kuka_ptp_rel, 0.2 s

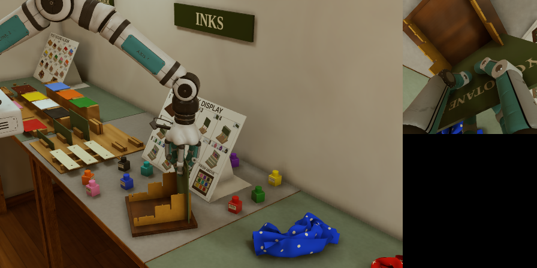R joints 41 50 79 -1 54 -20, 527 -403 1010, -6 4 -100, 93 -35 -7, 2, tips 0 -9 147, 24 -9 149, 7 7 146, -5 6 145, -24 -9 149. Torso joints 823. Base. Camera -112 -1412 1617, 53 75 -38, 82 -57 0

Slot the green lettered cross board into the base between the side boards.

GRIP(15.2)
SET_thumb({thumb_x 0.0, thumb_y -5.8, thumb_z 0.9})
SET_index({index_x 3.1, index_y -2.5, index_z -0.3})
SET_middle({middle_x 3.9, middle_y 5.3, middle_z 2.4})
SET_ring({ring_x -6.4, ring_y 7.0, ring_z 4.4})
SET_little({little_x -2.5, little_y -2.5, little_z -0.5})
